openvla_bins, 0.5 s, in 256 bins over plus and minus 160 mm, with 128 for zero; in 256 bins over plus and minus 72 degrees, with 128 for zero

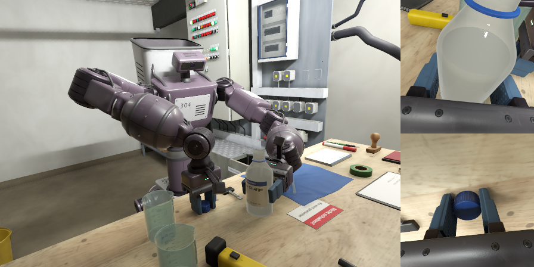R 9 192 638, 6 97 25, -83 19 -53, 33. L 149 143 603, -65 40 -65, -73 -12 67, 64. Camera 361, -7 -97 -25

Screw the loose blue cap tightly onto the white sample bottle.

127 78 115 126 128 127 63 128 128 128 128 128 128 152
